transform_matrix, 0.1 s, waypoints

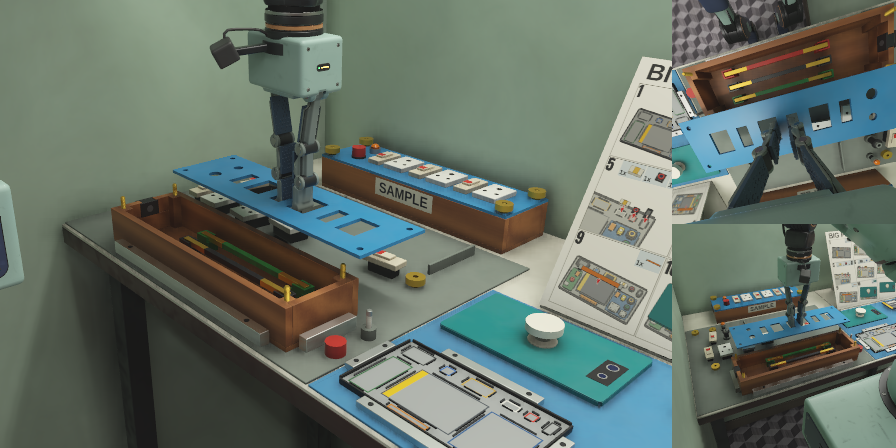R 456 7 904, 1 1 -100, 0 100 1, 15. Base. Camera -69 -619 1200, 64 67 -38, 73 -68 2
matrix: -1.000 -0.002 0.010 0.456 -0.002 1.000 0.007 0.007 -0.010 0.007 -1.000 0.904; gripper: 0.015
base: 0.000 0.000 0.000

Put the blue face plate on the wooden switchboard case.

matrix: -1.000 0.006 -0.002 0.399 0.006 1.000 -0.004 0.018 0.002 -0.004 -1.000 0.906; gripper: 0.009
